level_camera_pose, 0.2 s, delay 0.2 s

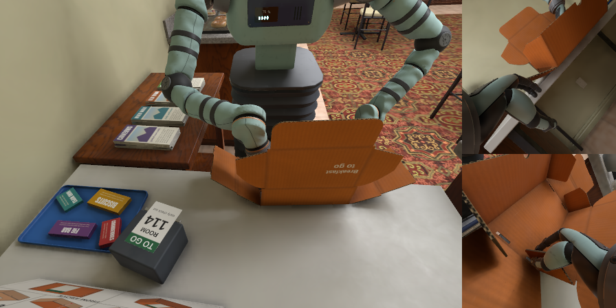R 60 515 450, -32 94 -11, 94 30 -15, 18, tips 11 35 104, 17 46 104, 6 85 106. L 371 563 558, -23 81 -54, 32 59 74, 59, tips 13 -3 104, 18 -76 106, 3 -74 105. Base. Camera 1324, -4 66 75, 100 6 0
R515629363468594489594530485018t500500500i500500500m500500500 L593641389477581446532559574059t500500500i500500500m500500500 B500500500

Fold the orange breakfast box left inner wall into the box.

R514631363465593491593533486003t501516493i500491497m501506500 L588629387472582449532557575060t500501500i499501499m500498500
